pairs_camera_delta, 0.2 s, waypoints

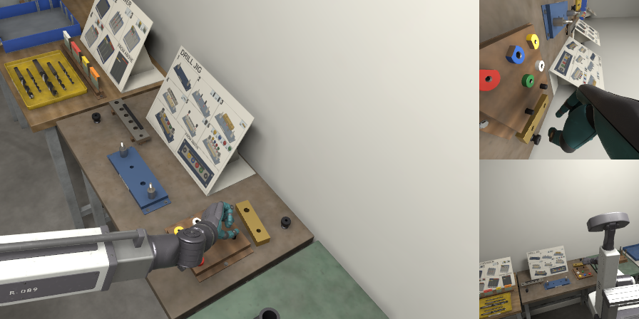R -19 178 1194, 70 25 67, -34 -71 62, 7, tips 15 29 122, 15 66 123, 7 36 87, -9 31 78, -19 32 70. Base. Camera 1093, 9 -68 -72

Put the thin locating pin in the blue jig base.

position x=-3 y=+13 z=+16 rotation rx=-0.6 ry=-0.5 rz=+0.2 grip=-1 thumb thumb_x=+0 thumb_y=+0 thumb_z=+0 index index_x=+0 index_y=+0 index_z=+0 middle middle_x=+0 middle_y=+0 middle_z=+0 ring ring_x=+0 ring_y=+0 ring_z=-1 little little_x=+0 little_y=+1 little_z=+0 | base forward=+0 left=+0 turn_left=+0.0
